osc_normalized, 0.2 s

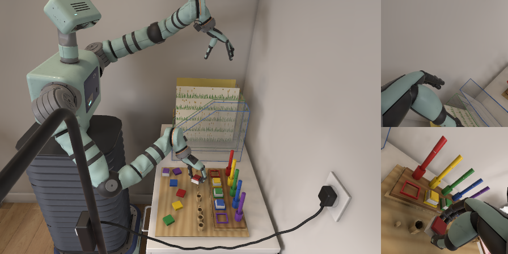R 528 -203 61, 4 -4 -100, 86 -51 5, 28, tips 12 19 105, 20 59 106, 5 60 105. L 601 37 489, 0 0 -100, -100 0 0, 81, tips 13 10 103, 18 -89 104, 3 -90 105. Camera 444 -965 799, 5 84 -54, 100 -3 5

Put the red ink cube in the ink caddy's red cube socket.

[0.197, 0.138, 0.019, 0.005, 0.006, 0.363, 0.67, 0.000, 0.000, 0.000, 0.000, 0.000, 0.000, 0.000, 0.000, 0.000, 0.000, 0.000, 0.000, 0.000, 0.000, 0.000, -1.00, 0.000, 0.000, 0.000, 0.000, 0.000, 0.000, 0.000, 0.000, 0.000]
